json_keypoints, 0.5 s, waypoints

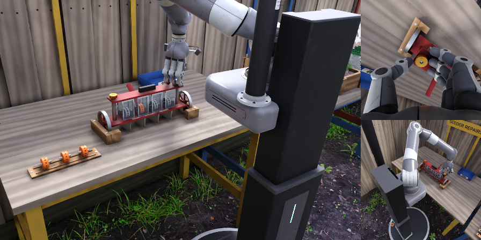R 555 22 181, 0 0 -100, -59 81 0, 40, tips 0 -32 176, 30 30 178, 0 31 178, -30 30 178. Base. Camera -634 756 719, 74 -48 -47, -52 -85 4
{"arm": {"points": [555.3, 22.0, 300.9, 573.1, -2.1, 180.8, 537.6, 46.3, 180.9], "thumb": [0.0, -32.4, 175.5], "index": [30.3, 29.8, 177.7], "middle": [0.0, 30.9, 178.2], "ring": [-30.3, 29.9, 177.9]}, "base": [0.0, 0.0, 0.000]}

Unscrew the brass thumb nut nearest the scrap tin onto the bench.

{"arm": {"points": [555.8, 22.4, 300.3, 568.3, 5.1, 180.2, 543.0, 40.1, 180.3], "thumb": [0.0, -22.9, 175.5], "index": [30.3, 20.8, 177.7], "middle": [0.0, 23.2, 178.2], "ring": [-30.3, 24.9, 177.9]}, "base": [-0.1, 0.0, 0.000]}
